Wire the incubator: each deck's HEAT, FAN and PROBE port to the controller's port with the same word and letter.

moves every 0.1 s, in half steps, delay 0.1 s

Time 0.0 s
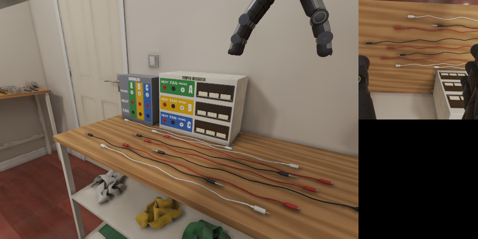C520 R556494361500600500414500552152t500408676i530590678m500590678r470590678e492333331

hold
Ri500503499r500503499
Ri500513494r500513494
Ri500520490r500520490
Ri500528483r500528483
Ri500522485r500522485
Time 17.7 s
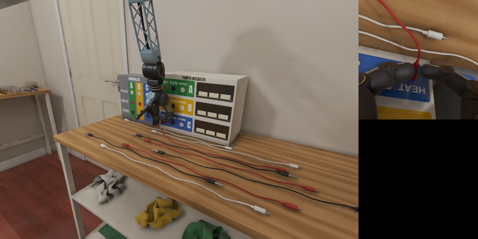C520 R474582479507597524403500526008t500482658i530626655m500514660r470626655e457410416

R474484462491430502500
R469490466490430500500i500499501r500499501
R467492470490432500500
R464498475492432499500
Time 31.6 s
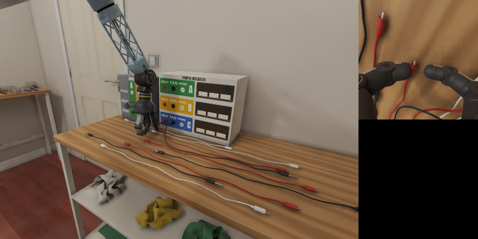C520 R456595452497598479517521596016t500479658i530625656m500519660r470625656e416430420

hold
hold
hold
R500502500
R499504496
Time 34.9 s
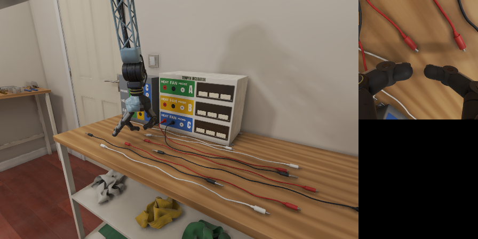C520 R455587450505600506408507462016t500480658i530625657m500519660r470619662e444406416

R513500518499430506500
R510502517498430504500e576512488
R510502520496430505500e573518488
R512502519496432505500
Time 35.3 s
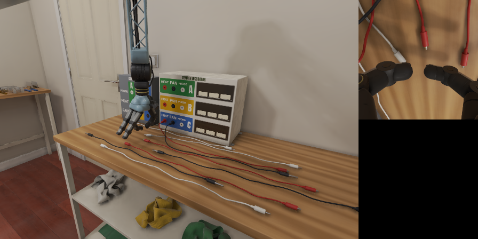C520 R457587454499600506438504421016t500480658i530625657m500519660r470619662e460407414

R514502522496432505500
R516502525498436504500e596536475
R517502530498460504500e585538476
R519504528498486501500e551528484
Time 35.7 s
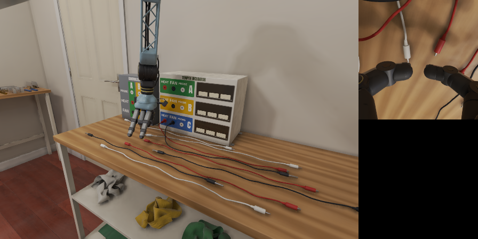C520 R459587459494600501483500401016t500480658i530625657m500519660r470619662e477413411

R510502520500498500500
hold
hold
hold
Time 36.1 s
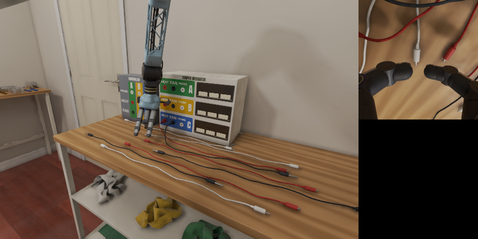C520 R462587463493600500490500400016t500480658i530625657m500519660r470619662e483417409

hold
R504524502500496500500
R510548503501492502500e518554501
R511562502501492502500e528566497
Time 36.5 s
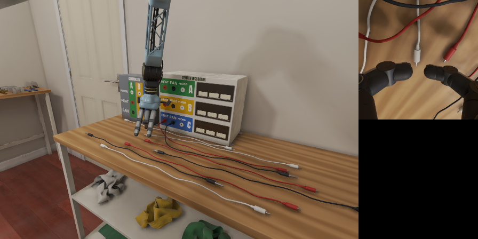C520 R462589463493600501491500400016t500480658i530625657m500519660r470619662e484418409

R508554501500494500500e519560498
R503540500
R500528500502500499500
R500514500
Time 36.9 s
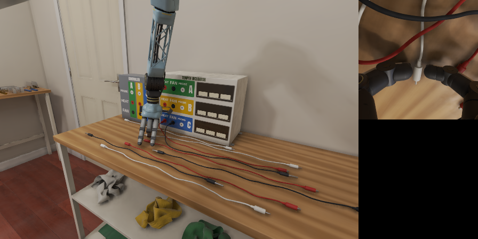C520 R464600463493600500496499400016t500480658i530625657m500519660r470619662e488431409

hold
Rt500499501m500500501r500503497
Rr500501500
Rt500501501m500499501r500506494
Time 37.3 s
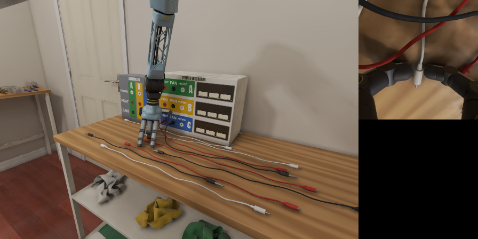C520 R464601464493600501495500400015t500480657i530625657m500518659r470619662e487432409

Rt500504501m500496501r500506494
hold
Rt500504500m500496500
Rt500500501m500500501r500501500
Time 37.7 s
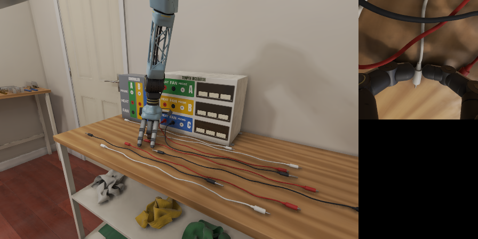C520 R464601464493600501495500400009t500483658i530625657m500515660r470624657e487431409

R500506500t500506497i500497503m500488494r500498502
Rt500513491i500493506m500476485r500494505
Rt500519487i500493506m500469477r500493506
Ri500492507r500492506
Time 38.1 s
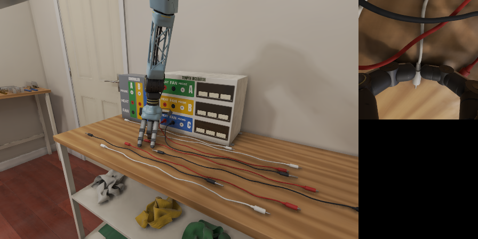C520 R464602464493600501495500400005t500484656i530623658m500512658r470621660e487432409

Rt500520488m500470479r500492506
R500504500r500492506
R500506500i500491507r500492505
Ri500490508r500492505
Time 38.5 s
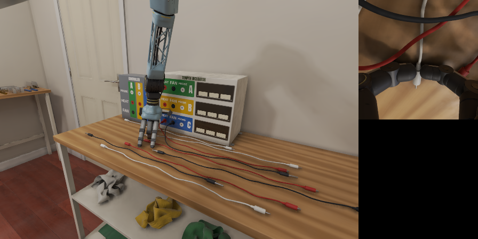C520 R464602463493600499495499400004t500485656i530621660m500512658r470616664e487432409

R500498500
R501486502m500469478r500492505
R502472503i500490508r500492505
R504462502i500492506r500492505
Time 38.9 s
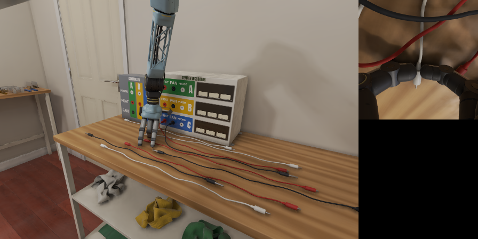C520 R464600464493600499495499400004t500486656i530614666m500512659r470609668e487431409

R504462499501498502500r500493504
R504468499r500493504
R503484498r500493504
hold
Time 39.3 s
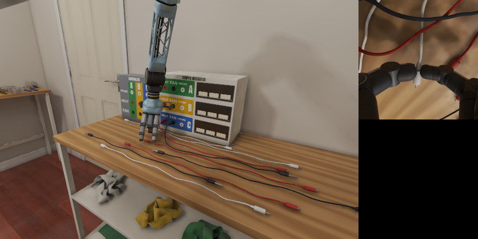C520 R465593464493600500496500400004t500486656i530608670m500512659r470601673e489425407

Rr500495503
hold
Ri500508494r500509495
Ri500510492r500520488
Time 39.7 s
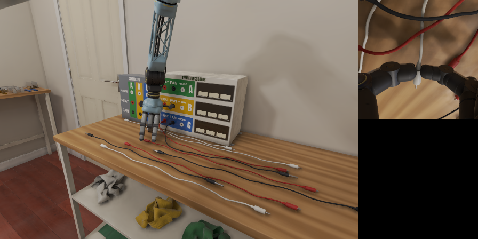C520 R465593463493600500496500400004t500486656i530608670m500512659r470595676e489424407

Ri500511492r500520488
Ri500513489r500519486
Rr500514489
hold
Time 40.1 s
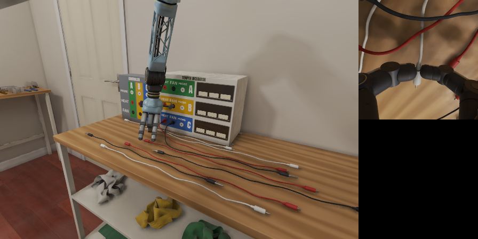C520 R465593463493600500496500400004t500486656i530622660m500512659r470618662e489424407

hold
Rr500502498
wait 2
R502474499498512501500
R505450496496526501500
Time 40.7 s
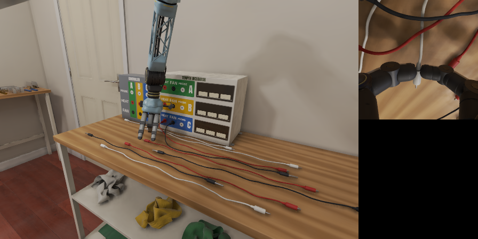C520 R465593463493600500496500400004t500486656i530626656m500512659r470626655e489424407

R512446489494544502500
R518464474491560504500
R527482470490568507500
R532494469490568510500
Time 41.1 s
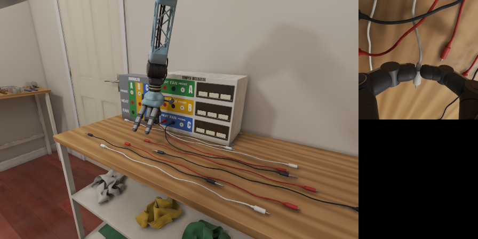C520 R467584461491600499467496406004t500486656i530626656m500512659r470626655e491415405

R533502470490568510500
R534504472493568510500
R533502478496568511500
R537502480496568511500
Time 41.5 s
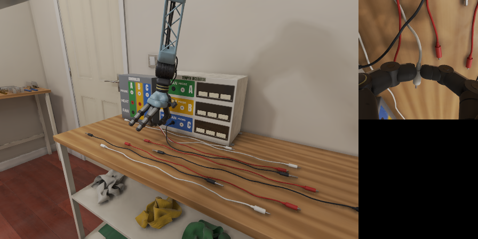C520 R473583455483599499426487434004t500486656i530626656m500512659r470626655e498414400

R539502486497568512500
R540502490500568513500
R539502496501568512500
R541504502502568513500
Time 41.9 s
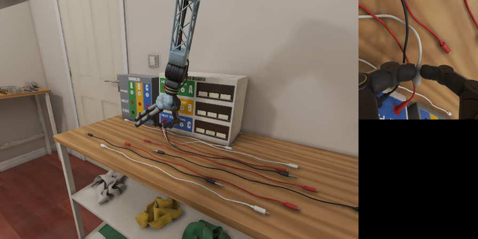C520 R481584452476597507405478477004t500486656i530626656m500512659r470626655e508414394

R540508510504568512500
R539512518506568511500
R534518529506560508500
R535522536506550508500
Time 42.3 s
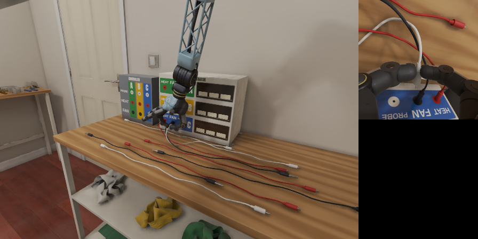C520 R490585454475594522408470525004t500486656i530626656m500512659r470626655e516416387

R528520537504530505500
R520516530
R510508520502500499500
hold
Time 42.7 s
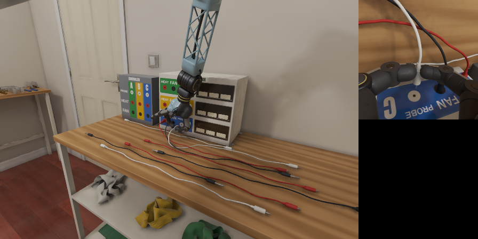C520 R496589462478593529418466546004t500486656i530626656m500512659r470626655e518423387

hold
hold
R506500508502500499500
R512500516
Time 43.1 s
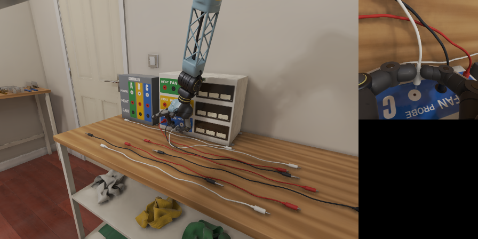C520 R496590462478593530417466545004t500486656i530626656m500512659r470626655e518423387

R513500518
R512500516
R508500514e495502504
R507498512502500499500e497500502
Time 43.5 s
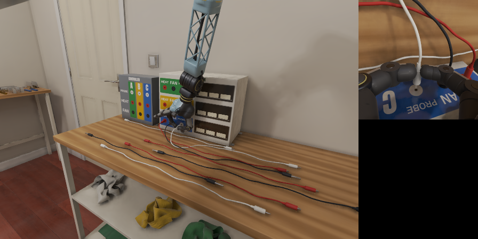C520 R499590466478593530417466545004t500486656i530626656m500512659r470626655e518425387

R507496510506500498500e502500499
R508492507509500496500e510496490
R508490507511500494500e515498486
R507488510512500493500e513496488
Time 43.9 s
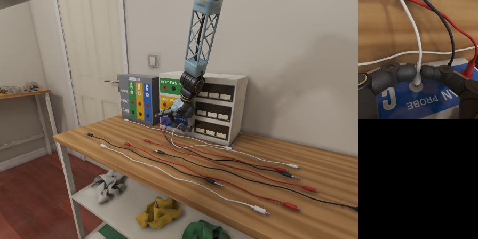C520 R500589468480592533417466544004t500485657i530626656m500512659r470626655e518425387

R508492511512498493500
R512492516512496493500
R514492519
R512492519
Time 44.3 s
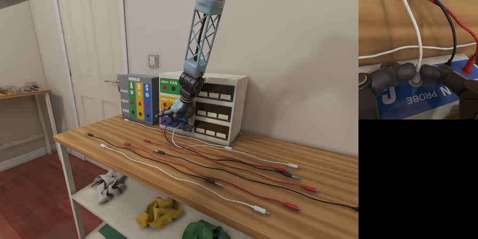C520 R501589469483590539415466540004t500485658i530626656m500512659r470626655e521426385

R510492517
hold
R507496512
R503498508
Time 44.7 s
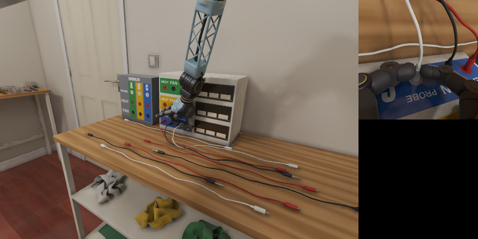C520 R501588470483590540415466539004t500485658i530626656m500512659r470626655e521426384

hold
R503498508
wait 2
R502500503t500511494m500483490
R503500500t500500501m500499500
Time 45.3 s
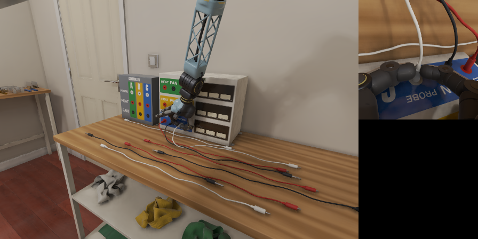C520 R501589470483590540415466539004t500485658i530626656m500512659r470626655e521426384

Rt500499500m500500501
R502496499m500500499
R498482484499494498500t500499499m500500499
R498464467496484498500t500499499m500500499
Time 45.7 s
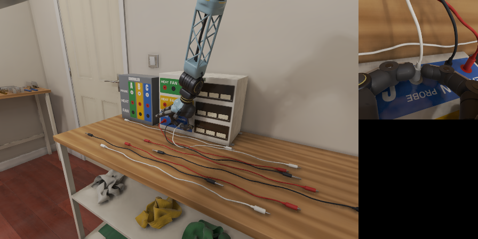C520 R501588469483590541414466539007t500483659i530626656m500514661r470626655e522426384

R492456453494462495500t500495500m500505500
R483462448490444493500t500496500r500499501
R472474453489436488500i500499501
R463484460488434487500
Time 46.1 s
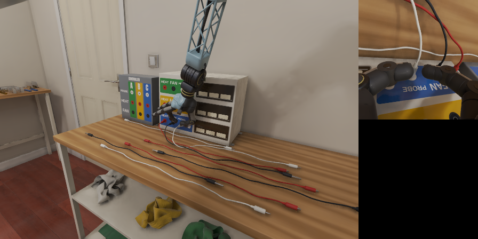C520 R499581461478592533406471518013t500480658i530626656m500516660r470626655e523417381

R454492469489434486500r500499501
R451496474491434484500e444474545
R448498481492434483500
R447498482494434482500
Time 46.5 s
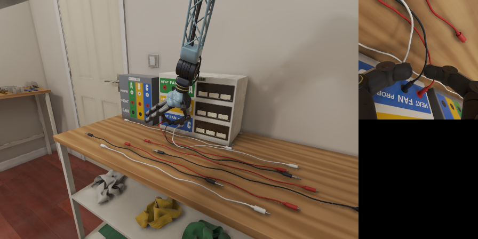C520 R491578454477596516405481475016t500479658i530625657m500518660r470625656e516411386

R445502484497434482500
R445504484500436483500
R441510484502438483500
R438516484502440483500
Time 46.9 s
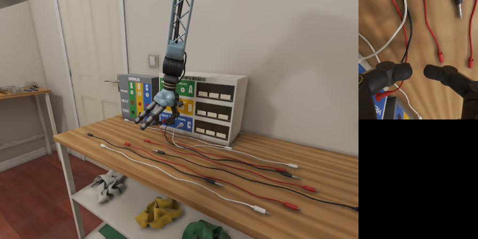C520 R480579450484599505426491434016t500479658i530625657m500518660r470625657e502407396

R440526483502450486500
R445532484503466490500
R458530487502482496500
R471524492
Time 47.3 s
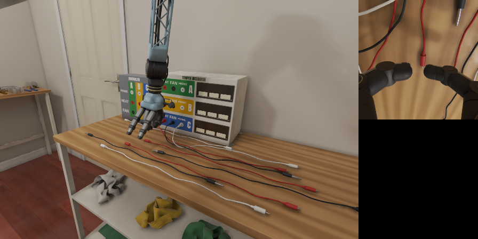C520 R468584446492600503453499411016t500479658i530625657m500518660r470625657e485406405

R486514495
hold
hold
hold
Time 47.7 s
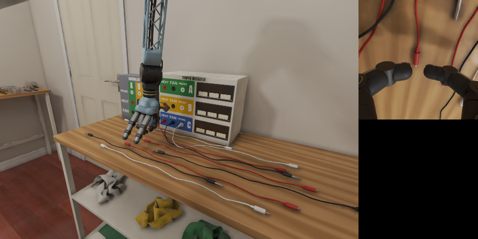C520 R464587445493600503456500410016t500479658i530625657m500518660r470625657e481408408

R501524502500496497500
R502550503500494497500
R500562503499494498500
R501554504500496500500
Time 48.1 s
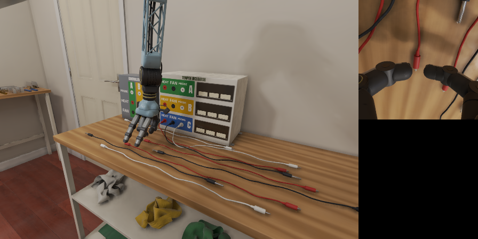C520 R464592445494600503458500409016t500479658i530625657m500518660r470625657e479413410

R500540500
R500526500
R500514500
hold
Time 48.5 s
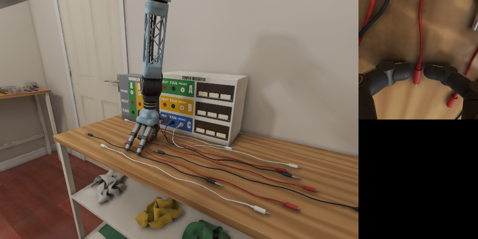C520 R464601446494600503460500409016t500479658i530625657m500518660r470625657e480422411

hold
Rt500501501m500499501
Rt500504501m500496501
R499504498
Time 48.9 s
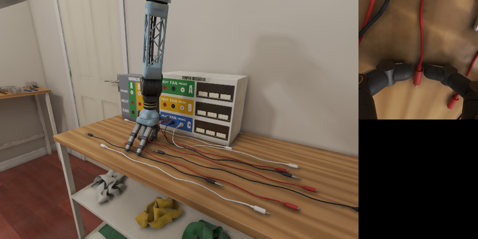C520 R464601446494600502460500409015t500480657i530626656m500518659r470625657e480422411

Rt500504500m500495500
Rt500499500m500499500
Rt500506496i500496504m500488493r500497503
Rt500514492i500493506m500476485r500493506
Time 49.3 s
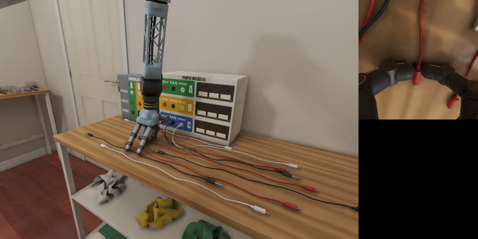C520 R464601446494600503460500409009t500483657i530626656m500515660r470625657e479422411

R500504500t500521487m500468477r500493506
Ri500492507r500492506
R500504500t500520487i500493506r500492506
Rt500520487r500492506
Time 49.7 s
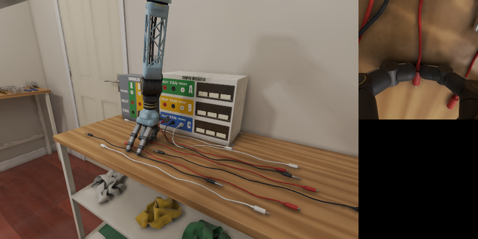C520 R464602446494600502460499409004t500484656i530625657m500511658r470618663e480422411

R500506500i500493506m500469478r500492505
Ri500493506r500492505
R503498500
R503486500t500520487i500493506r500492505
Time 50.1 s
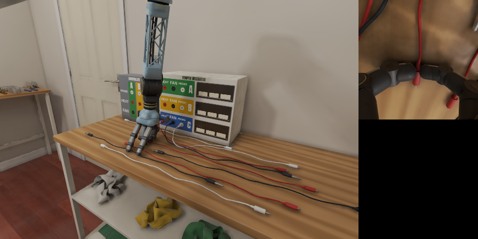C520 R464602446493600501460498408004t500485656i530624658m500512658r470614665e481423411

R506472501t500521487i500493506r500492505
R506462498i500492506r500492505
R505462496i500492506m500468477r500492505
R503470498i500492506r500492504
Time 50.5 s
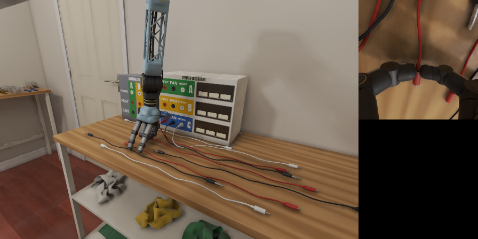C520 R464597446494600503460500408003t500485657i530616664m500512659r470606671e481417410

R502482499i500492505r500492504
hold
hold
Ri500495503m500468476r500498501
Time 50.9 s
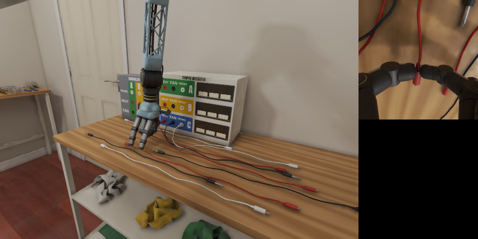C520 R465592445494600503460500408003t500485657i530606671m500512659r470596676e481413409

Ri500509494r500509496
Ri500519486r500520488
Ri500518487r500520488
Ri500514488r500519486
Rr500515488
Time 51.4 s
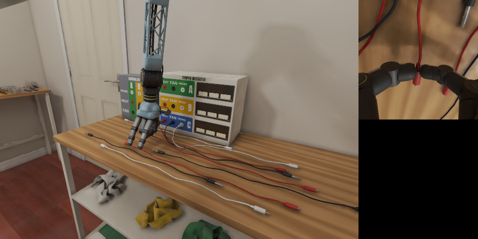C520 R465592445494600503460500409003t500485657i530620661m500512659r470611667e481413409

Ri500503497
Ri500505496
hold
hold
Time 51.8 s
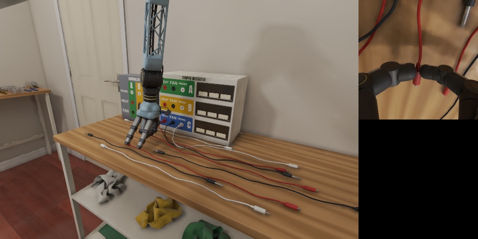C520 R465592445494600503460500409003t500485657i530623658m500512659r470626656e481413409

hold
R500472503500508500500
R500446507501518502500
R501434514503538500500
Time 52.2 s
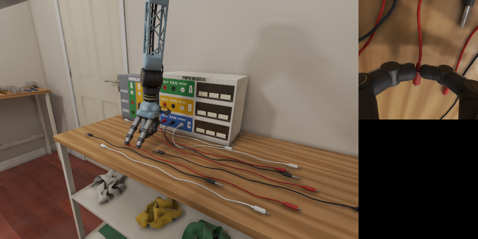C520 R465591445494600503458500409003t500485657i530627654m500512659r470626655e481412409

R500440517502556503500e477444492
R498444527502564503500
R498450527502566503500
R499454528504566502500
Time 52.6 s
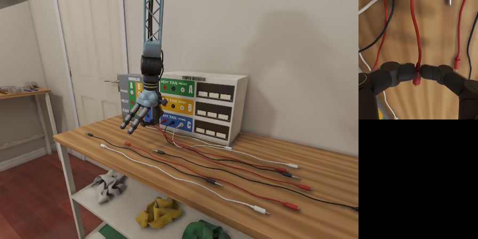C520 R465578449494600507429501430003t500485657i530627654m500512659r470626655e476399407

R500458530504566502500
R498460531503564500500
R500460533503564500500
R501462534503564500500
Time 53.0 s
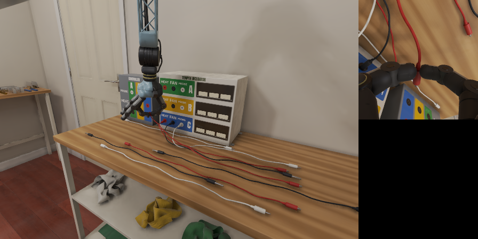C520 R465569456497599512404501471003t500485657i530627654m500512659r470626655e468392407

R506466538504564499500
R514478545504564499500
R520490553503564498500
R526506555503552498500
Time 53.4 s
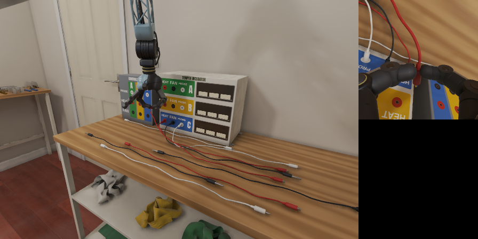C520 R466562464503599515402500518003t500485657i530627654m500512659r470626655e457388408

R528516554502538499500
R527520542502520499500
R520516530
R509510516
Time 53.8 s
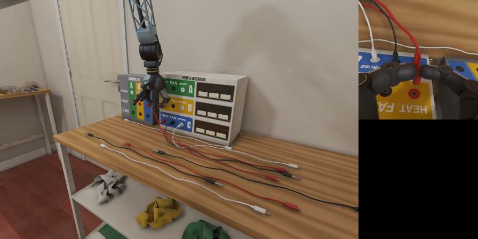C520 R472564475508599514411500546003t500485657i530627654m500512659r470626655e451394412

hold
R500500500
hold
hold
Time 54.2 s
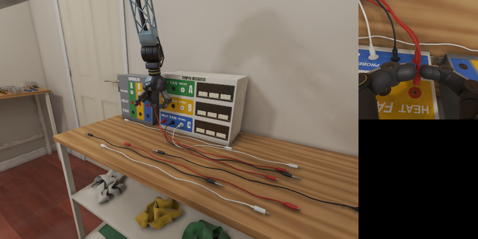C520 R473566477508599515411500546003t500485657i530627654m500512659r470626655e451396413

R500498500500502500500
R504500505
R508500514
R510502517
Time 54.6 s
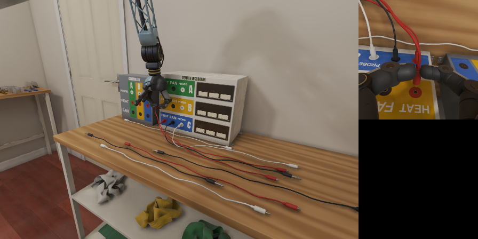C520 R473566477508599515411500546003t500485657i530627654m500512659r470626655e451396413

R509500516503498500500
R508500514
R510498513500500500500
R508498511502500499500
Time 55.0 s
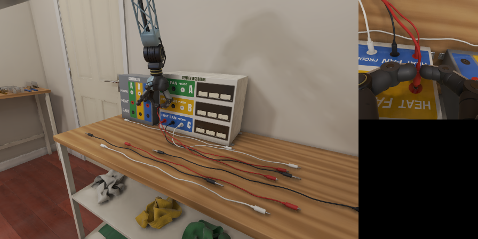C520 R475566481508598516411500546003t500485657i530627654m500512659r470626655e453398413

R504494509509498496500
R504490509512496493500
R504486509511496494500
R505486514
